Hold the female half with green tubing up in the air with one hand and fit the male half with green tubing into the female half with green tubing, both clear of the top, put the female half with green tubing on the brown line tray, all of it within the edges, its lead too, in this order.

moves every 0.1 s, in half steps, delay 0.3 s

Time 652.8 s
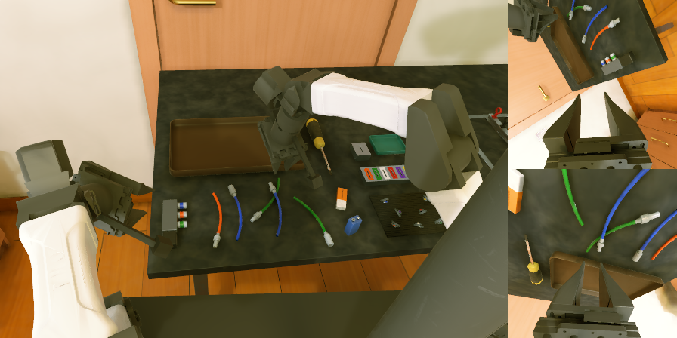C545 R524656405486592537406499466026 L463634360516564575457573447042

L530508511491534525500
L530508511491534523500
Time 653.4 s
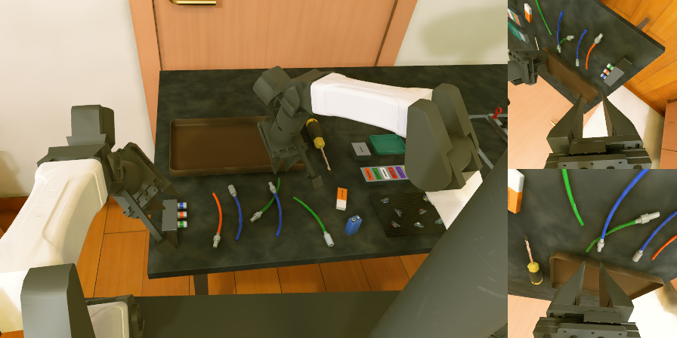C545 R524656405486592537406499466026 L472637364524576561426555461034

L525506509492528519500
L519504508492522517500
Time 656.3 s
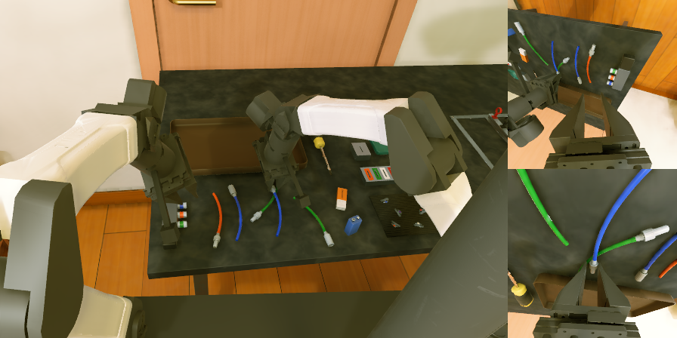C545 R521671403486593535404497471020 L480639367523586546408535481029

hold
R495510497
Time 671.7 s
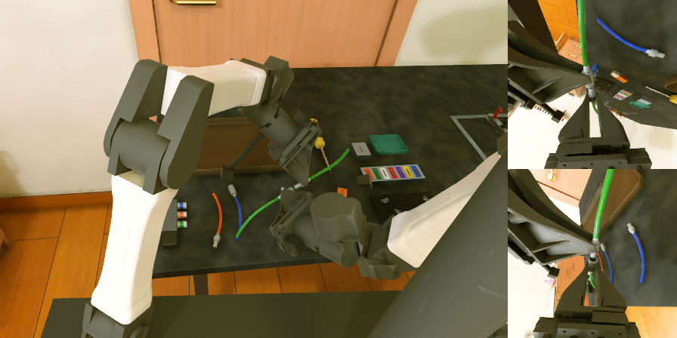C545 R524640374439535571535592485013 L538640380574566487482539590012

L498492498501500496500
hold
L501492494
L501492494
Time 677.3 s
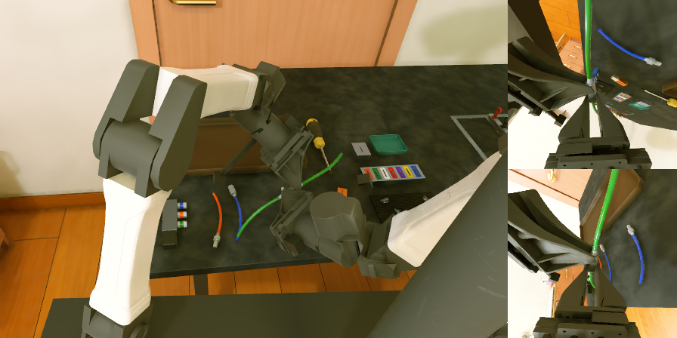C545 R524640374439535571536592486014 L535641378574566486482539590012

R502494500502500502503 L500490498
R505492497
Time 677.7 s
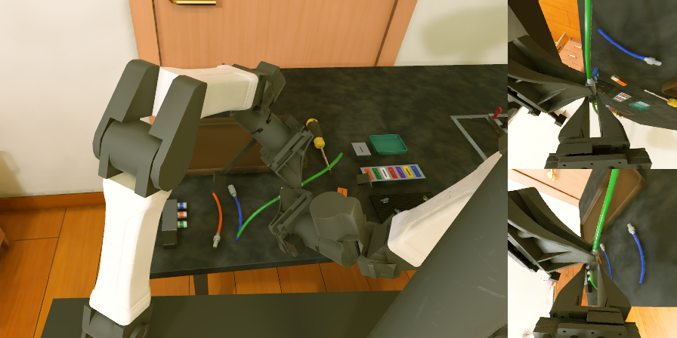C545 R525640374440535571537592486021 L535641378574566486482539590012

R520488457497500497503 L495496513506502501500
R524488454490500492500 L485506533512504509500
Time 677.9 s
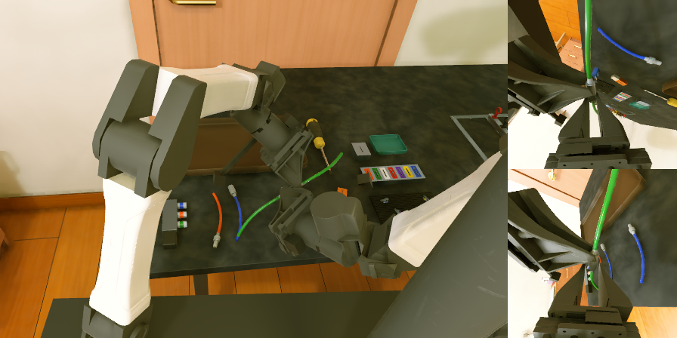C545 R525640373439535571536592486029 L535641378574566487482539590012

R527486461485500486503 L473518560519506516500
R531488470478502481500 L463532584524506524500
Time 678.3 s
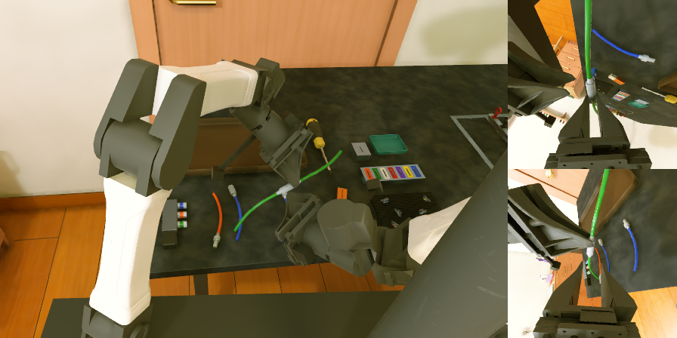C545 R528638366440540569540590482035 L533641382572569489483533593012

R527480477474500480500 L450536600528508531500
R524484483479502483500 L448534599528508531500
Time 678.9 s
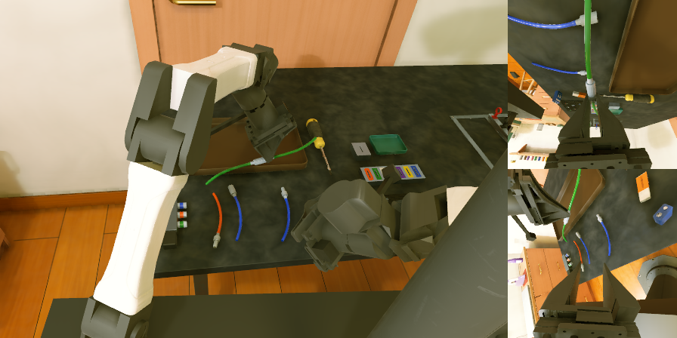C545 R537636360453568556558572462038 L520650409550586506486501599012

L462544570517506518500
L472540553510504512500
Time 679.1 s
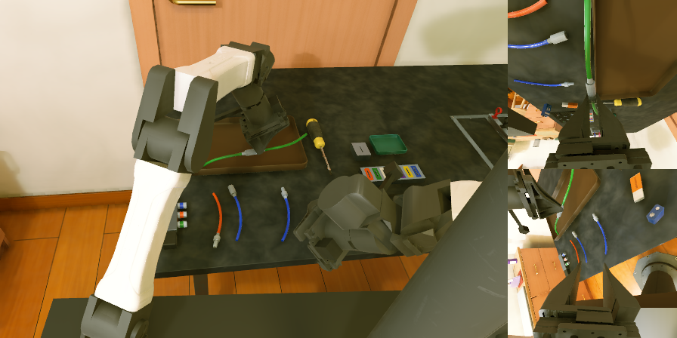C545 R538636359455571554559569459038 L515653419542590513489491599012

L481532541507502508500
L487522522
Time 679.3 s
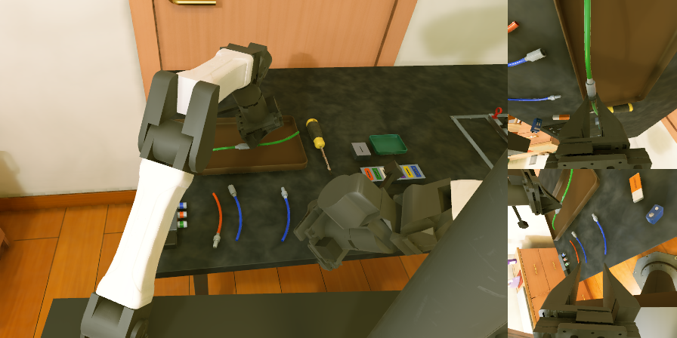C545 R538636359455571554559569459038 L511657426536591519492483598012

hold
hold
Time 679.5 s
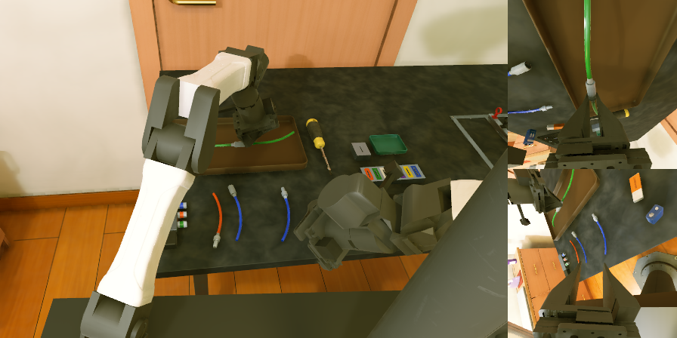C545 R538636359455571554559569459038 L509660431534592521494480598012

hold
L498524502499498504500
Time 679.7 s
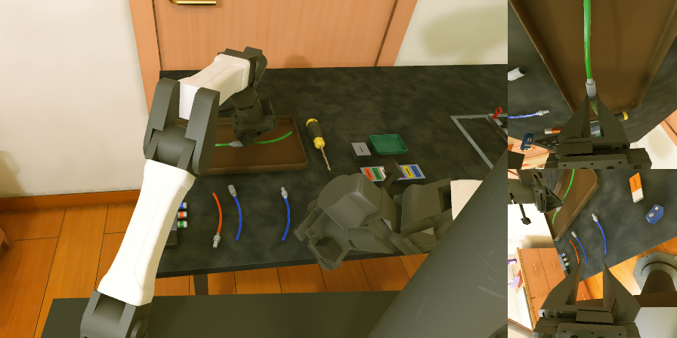C545 R538636359455571554559569459038 L509661432533592522494479598012

L497538497497498505500
L494550501497496505500
L496554501497496505500
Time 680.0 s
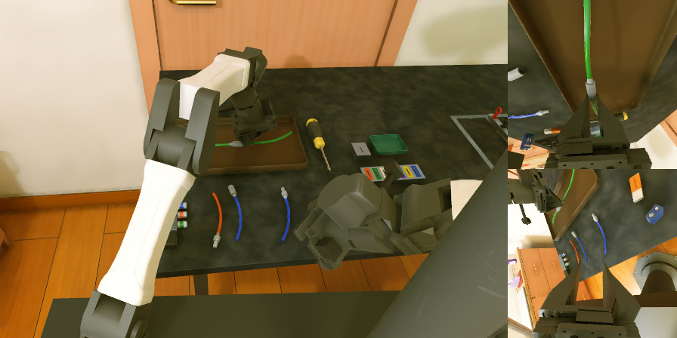C545 R538636359455571554559569459038 L509661432533592522494479598012

L498552502
L498546498
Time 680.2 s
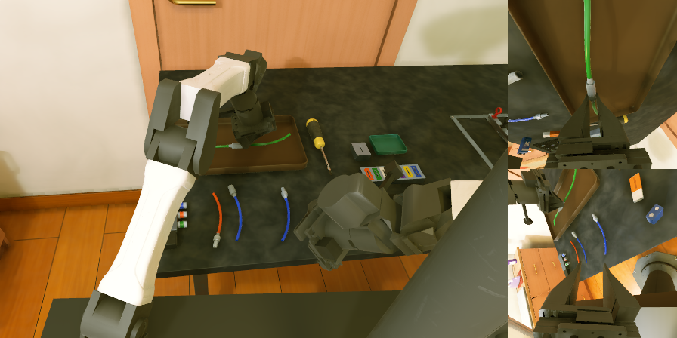C545 R538636359455571554559569459038 L509664432532592522494479598012

L499538496495498503500
L499530496
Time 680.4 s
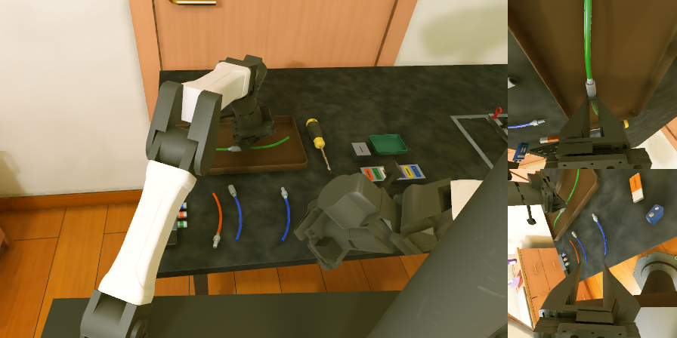C545 R538636359455571554559569459038 L508668433530593522493479597012

L498524498
hold
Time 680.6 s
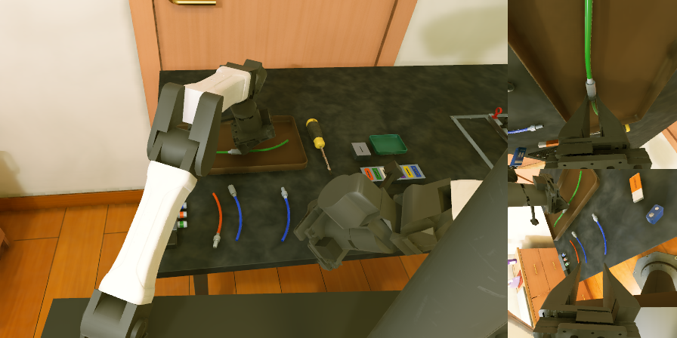C545 R538636359455571554559569459038 L508670433530593522493479598012

hold
L500514498
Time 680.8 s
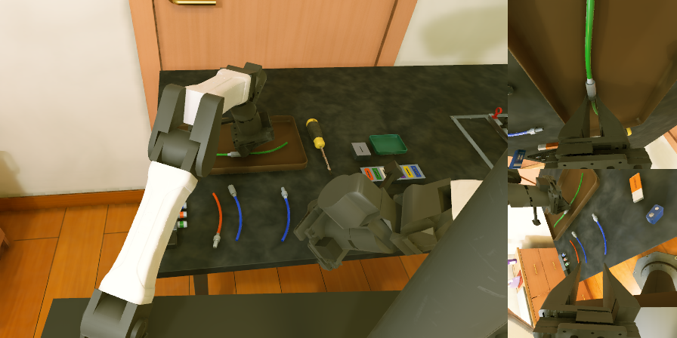C545 R538636359455571554559569459038 L508672433529593521493480598012

L500510498500498502509
L502498500
L502486502502500500510
L502482502502500498507
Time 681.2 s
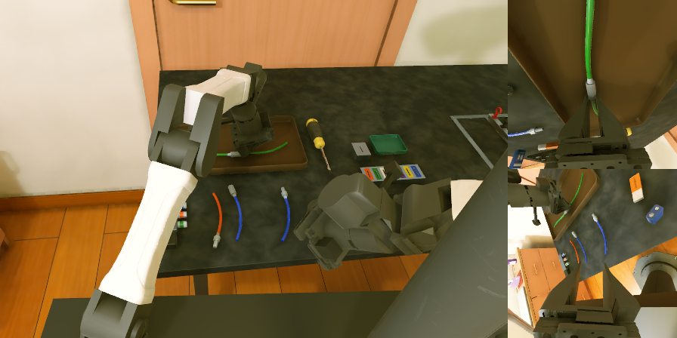C545 R538636359455571554559569459038 L508671433530593521493480598012

L504478501
L505462497502500498504
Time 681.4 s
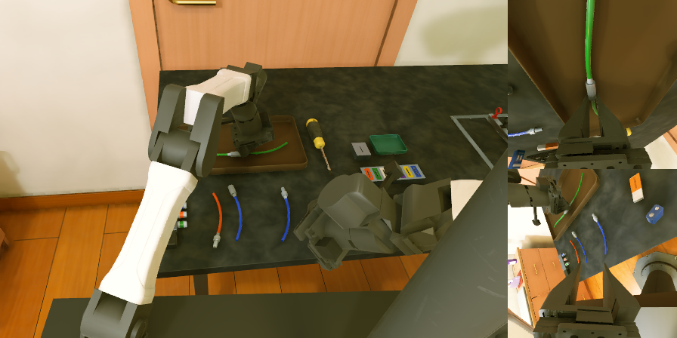C545 R538636359455571554559569459038 L508671433529593521492480598013

L504444493504500499510
L500428482504500499500
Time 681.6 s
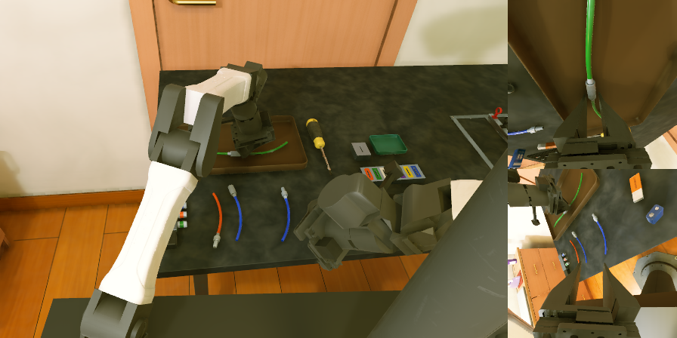C545 R538636359455571554559569459038 L508671433529593522492480598020

L494424464504500499507
L484426441
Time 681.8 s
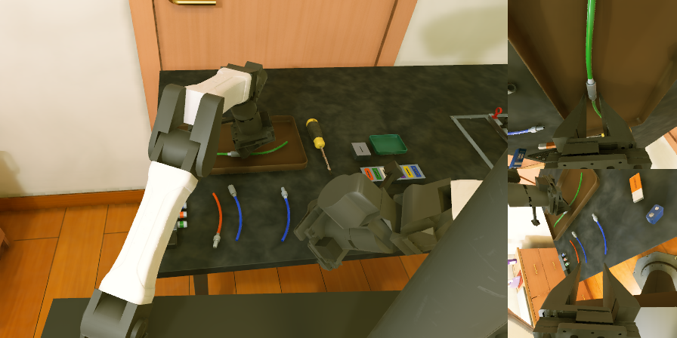C545 R538636359455571554559569459038 L508670432529593520492481598024

L481430426502500500503
L482440433
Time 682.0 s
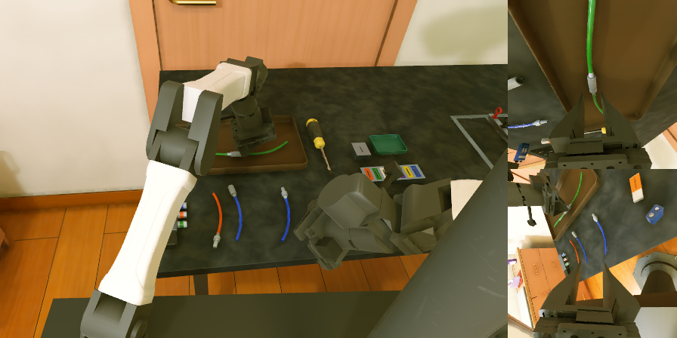C545 R538636359455571554559569459038 L508665431529593521493480598030

L486454450
L492472472
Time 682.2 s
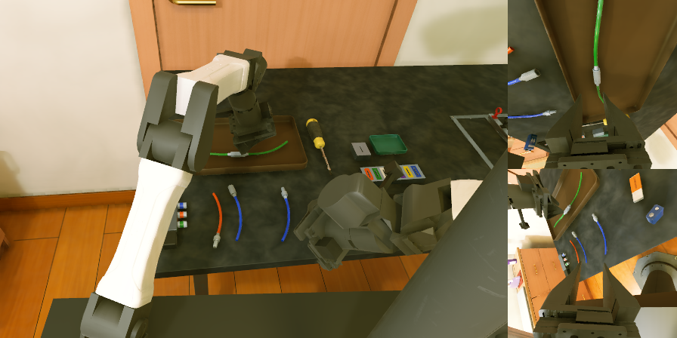C545 R538636359455571554559569459038 L507658426529593522493479598037

hold
L500490498502498498500
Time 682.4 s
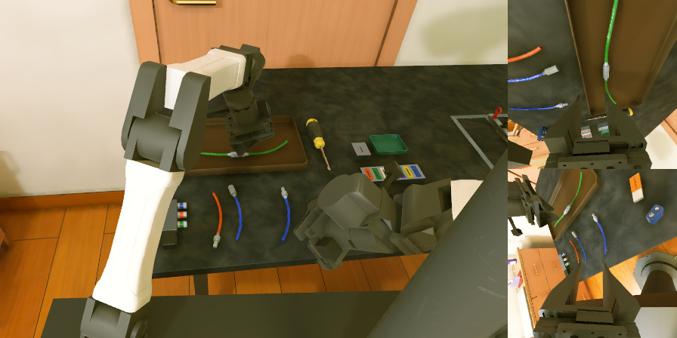C545 R538636359455571554559569459038 L505652419529593522493479598040

hold
hold
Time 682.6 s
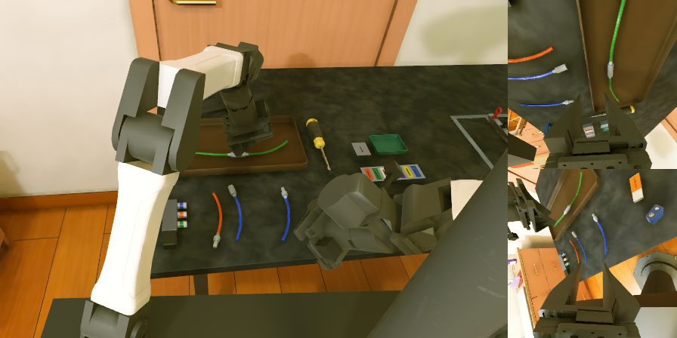C545 R538636359455571554559569459038 L503650415529593521493480598040

hold
hold
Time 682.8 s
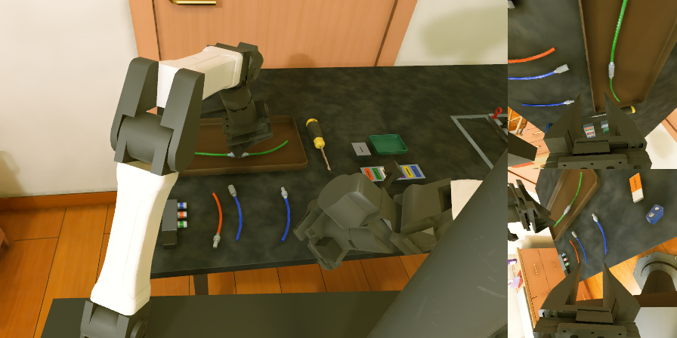C545 R538636359455571554559569459038 L503650415529593521493480598040

hold
hold
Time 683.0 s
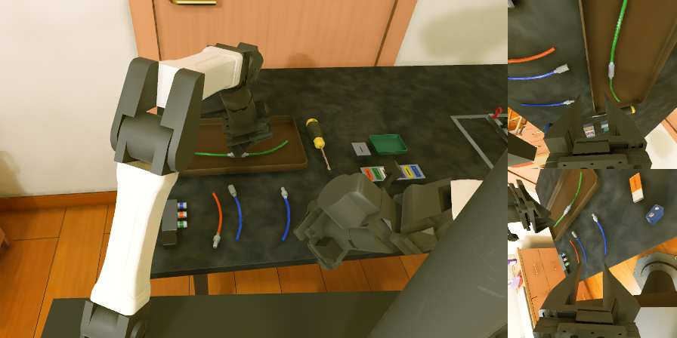C545 R538636359455571554559569459038 L503650415529593521493480598040

hold
hold
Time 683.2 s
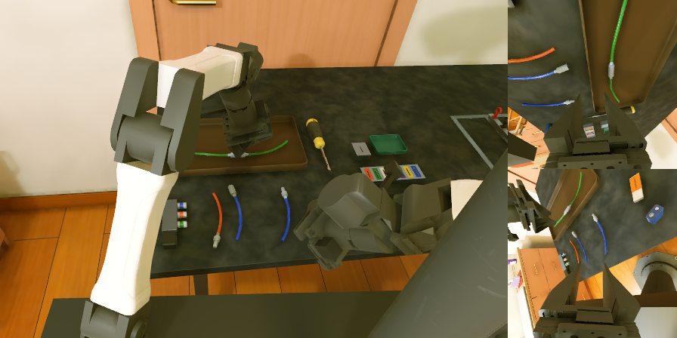C545 R538636359455571554559569459038 L503650415529593521493480598040

hold
hold
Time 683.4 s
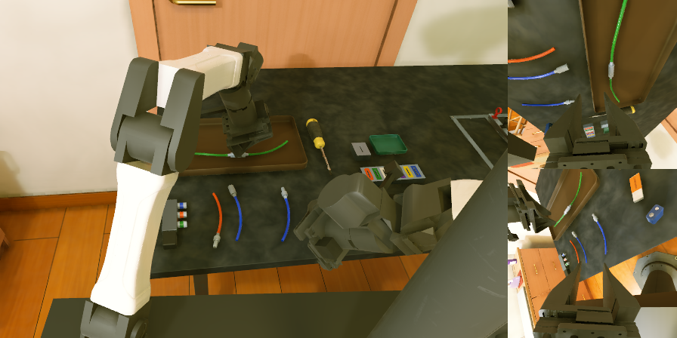C545 R538636359455571554559569459038 L503650415529593521493480598040

hold
hold
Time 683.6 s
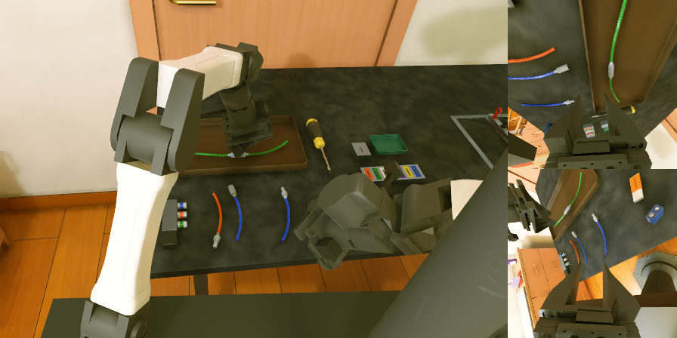C545 R538636359455571554559569459038 L503650415529593521493480598040

hold
hold
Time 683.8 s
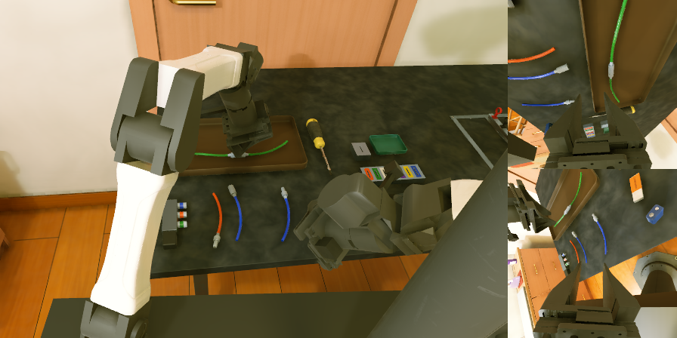C545 R538636359455571554559569459038 L503650415529593521493480598040

hold
hold
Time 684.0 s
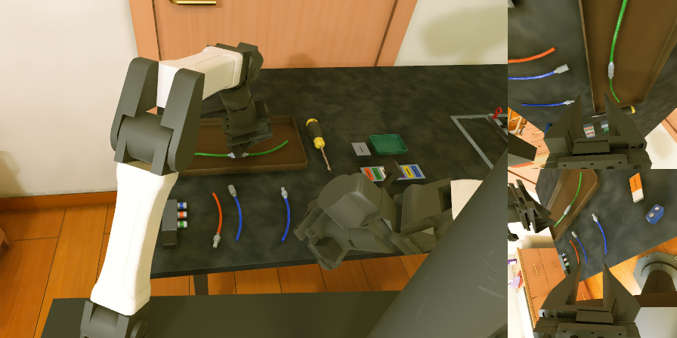C545 R538636359455571554559569459038 L503650415529593521493480598040

hold
hold
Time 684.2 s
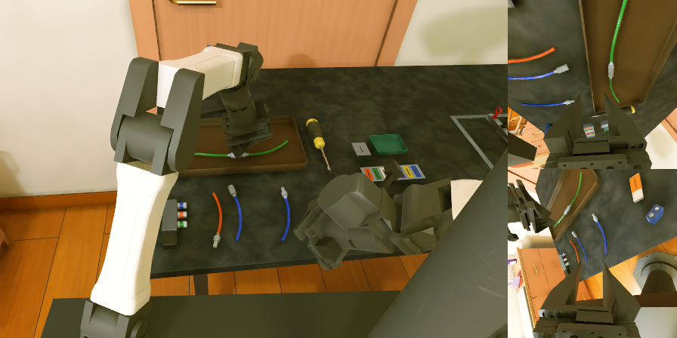C545 R538636359455571554559569459038 L503650415529593521493480598040

hold
hold
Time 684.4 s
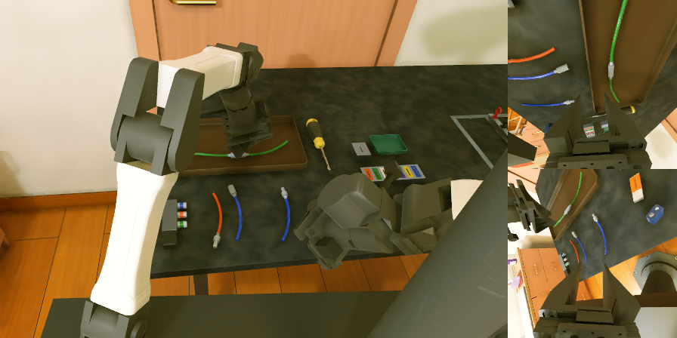C545 R538636359455571554559569459038 L503650415529593521493480598040

hold
hold
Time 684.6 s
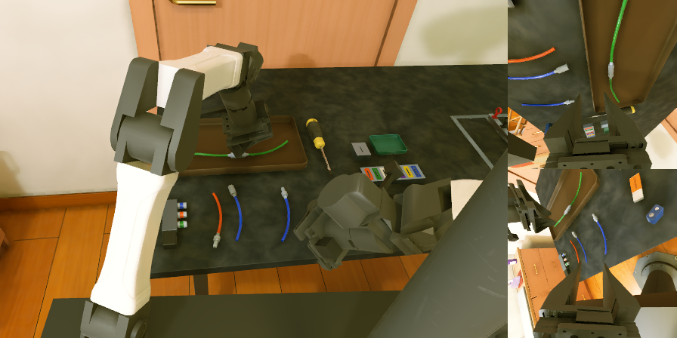C545 R538636359455571554559569459038 L503650415529593521493480598040

hold
hold
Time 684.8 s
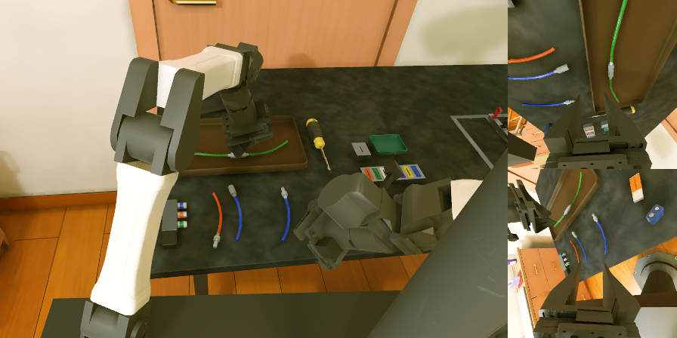C545 R538636359455571554559569459038 L503650415529593521493480598040

done
